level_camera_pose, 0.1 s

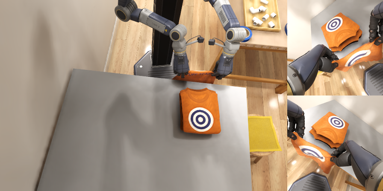R 212 1017 565, 21 97 10, 1 10 -99, 0, tips 19 40 125, 22 55 127, 4 54 124, -12 46 122, -28 49 109. L 371 1018 556, -12 98 14, 6 -14 99, 0, tips 12 -40 123, 22 -55 127, 1 -56 126, -12 -47 122, -28 -49 109. Base. Camera 1890, -1 92 39, 100 1 0
R553754391521597510501510401000t500500500i500500500m500500500r500500500l500500500 L593755389488598514506486599000t500500500i500500500m500500500r500500500l500500500 B500500500

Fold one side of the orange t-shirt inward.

R553754391521597511501511401000t503545472i495469484m501491496 L593755389488598515506486599000t510459474i497529485m504514493r500499500l500499500 B465505500
